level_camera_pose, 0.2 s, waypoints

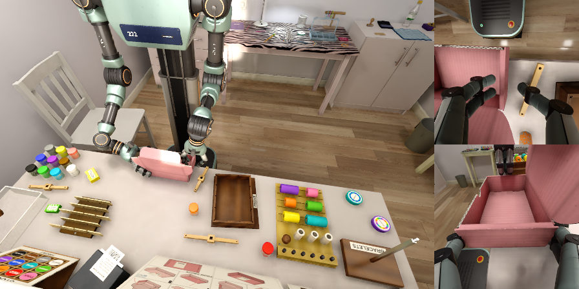R -292 792 601, 89 44 -15, -17 0 -99, 115, tips 0 -67 146, 12 66 147, -12 65 147. L -100 748 564, -17 99 3, 96 17 -20, 34, tips 0 26 146, 12 -25 147, -12 -24 147. Base. Camera 817, 1 74 67, 100 -1 0
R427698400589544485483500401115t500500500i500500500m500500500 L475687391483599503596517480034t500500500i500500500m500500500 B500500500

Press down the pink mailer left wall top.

R427698400589544485483500401101t500524504i500482503m500477502 L478687390477597504595524480032i500501500m500501500
